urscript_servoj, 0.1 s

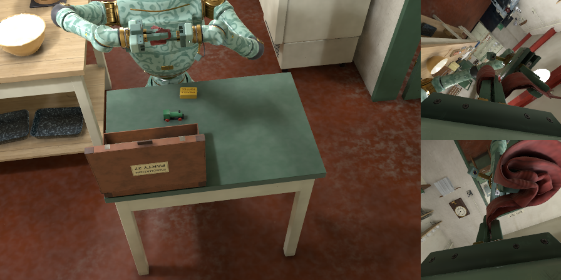R joints 139 28 -113 75 11 57 94, 554 12 543, 0 100 -1, -98 0 19, 4. L joints 89 28 -41 97 136 -60 109, 500 -8 487, 0 -100 0, 50 0 87, 4. Torso joints 253. Base. Camera 1883 31 1542, -64 6 -77, 12 99 -2
servoj([2.4333, 0.4948, -1.9651, 1.3055, 0.1879, 0.9988, 1.6450]) # right
rq_move(246) # right
servoj([1.5553, 0.4872, -0.7118, 1.7014, 2.3754, -1.0391, 1.9083]) # left
rq_move(246) # left
set_torso([0.253])
set_base([0.000, 0.000, 0.0000])

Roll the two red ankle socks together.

servoj([2.4440, 0.5137, -1.9208, 1.3299, 0.1464, 0.9697, 1.5420]) # right
rq_move(254) # right
servoj([1.5560, 0.4872, -0.7126, 1.7012, 2.3752, -1.0386, 1.9101]) # left
rq_move(255) # left
set_base([0.000, 0.000, 0.0001])
